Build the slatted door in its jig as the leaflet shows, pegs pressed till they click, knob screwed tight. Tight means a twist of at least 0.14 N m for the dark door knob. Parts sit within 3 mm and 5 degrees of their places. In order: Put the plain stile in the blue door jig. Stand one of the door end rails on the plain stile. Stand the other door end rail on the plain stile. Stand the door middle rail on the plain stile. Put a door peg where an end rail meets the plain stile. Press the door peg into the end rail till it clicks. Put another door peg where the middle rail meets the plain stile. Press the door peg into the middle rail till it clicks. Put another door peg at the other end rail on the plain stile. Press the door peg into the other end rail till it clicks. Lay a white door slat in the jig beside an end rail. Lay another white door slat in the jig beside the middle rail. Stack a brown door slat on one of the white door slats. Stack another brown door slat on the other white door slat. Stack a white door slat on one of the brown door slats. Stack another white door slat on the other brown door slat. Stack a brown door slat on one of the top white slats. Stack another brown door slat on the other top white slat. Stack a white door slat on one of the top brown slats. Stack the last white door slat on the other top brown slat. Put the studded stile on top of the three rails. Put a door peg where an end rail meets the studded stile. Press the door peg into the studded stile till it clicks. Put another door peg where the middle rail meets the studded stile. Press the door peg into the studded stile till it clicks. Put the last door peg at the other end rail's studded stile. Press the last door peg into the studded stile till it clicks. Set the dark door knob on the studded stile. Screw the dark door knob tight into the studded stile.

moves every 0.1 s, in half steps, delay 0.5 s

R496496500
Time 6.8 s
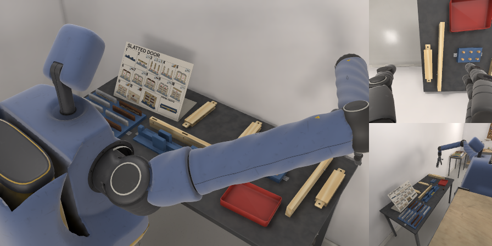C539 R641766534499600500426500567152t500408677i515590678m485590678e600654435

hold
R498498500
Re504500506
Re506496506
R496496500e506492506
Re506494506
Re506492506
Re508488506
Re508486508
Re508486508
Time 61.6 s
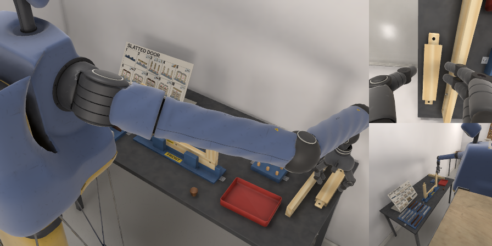C539 R650819538499600500420499560062t500457676i515541678m485541678e578701463

R498496498
hold
hold
hold
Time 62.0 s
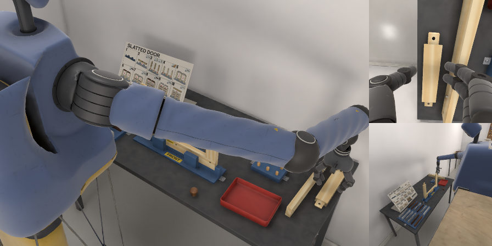C539 R650820539500600500420500560062t500457676i515541678m485541678e578701464

R510506520
R522520538
R524536546
R520544534498502498500
R508540518
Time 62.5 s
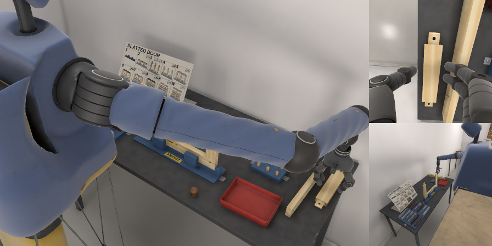C539 R650820538500600500420500560062t500457676i515541678m485541678e578701464

R500532506t500504500i500496500m500496500
R496516498t500505500i500495500m500495500
Ri500495500
Rt500505500i500495500m500495500
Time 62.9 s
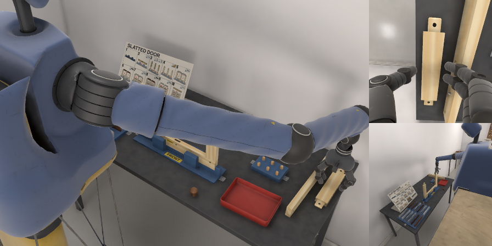C539 R655827546499600500421499561061t500457676i515541678m485541678e577705479

Rt500505500i500495500m500495500
Rt500505500i500495500m500495500
Rt500499500i500499500m500499500
Rt500509498i500494499m500494499
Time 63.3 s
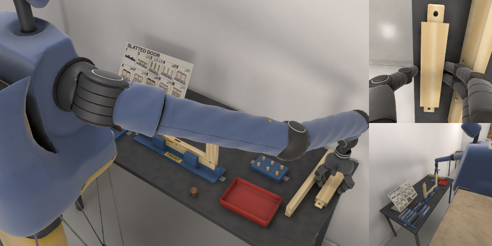C539 R656832547500600500421500561053t500461676i515537678m485537678e577708482

Rt500519494i500486496m500486496
Rt500528491i500480494m500480494
Rt500526491
Rt500526491i500480494m500480494
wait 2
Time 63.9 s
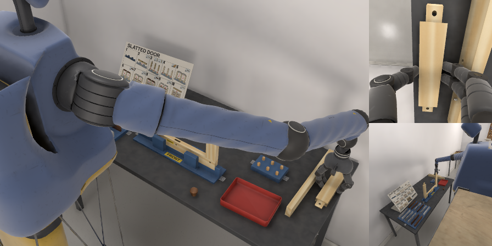C539 R656832547500600500421500561046t500465676i515533678m485533678e577708482

hold
hold
hold
hold
